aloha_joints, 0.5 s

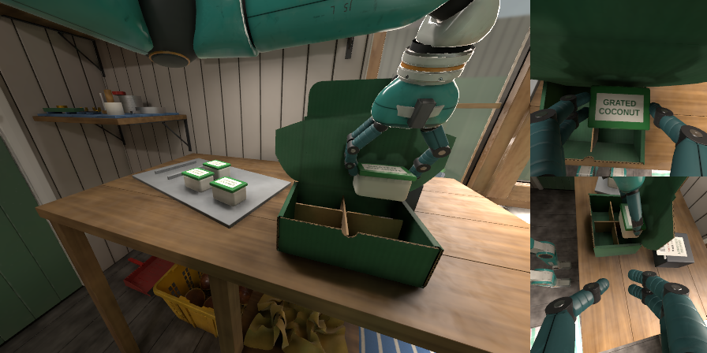R joints 47 62 -5 112 92 -90 45, 477 -230 201, 20 54 -82, 98 -7 19, 25, tips 0 -22 145, 12 21 147, -12 21 147. L joints 98 25 -67 87 -121 93 -6, 546 -48 141, 40 3 -92, 6 -100 -1, 79, tips 0 50 146, 12 -46 146, -12 -46 146. Torso joints 445. Base. Head 22 22. Camera 191 34 244, 86 35 -37, 37 -93 0
[1.710, 0.431, -1.174, 1.523, -2.113, 1.622, -0.113, 0.63, 0.000, 0.050, 0.146, 0.012, -0.046, 0.146, -0.012, -0.046, 0.146, 0.820, 1.084, -0.081, 1.946, 1.606, -1.570, 0.778, 0.20, 0.000, -0.022, 0.145, 0.012, 0.021, 0.147, -0.012, 0.021, 0.147, 0.445, 0.000, 0.000, 0.000, 0.383, 0.381]

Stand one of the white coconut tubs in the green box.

[1.691, 0.443, -1.179, 1.520, -2.118, 1.590, -0.144, 0.51, 0.000, 0.039, 0.146, 0.012, -0.039, 0.146, -0.012, -0.039, 0.146, 0.819, 1.084, -0.081, 1.946, 1.606, -1.570, 0.778, 0.20, 0.000, -0.022, 0.145, 0.012, 0.021, 0.147, -0.012, 0.021, 0.147, 0.446, 0.000, 0.000, 0.000, 0.382, 0.381]
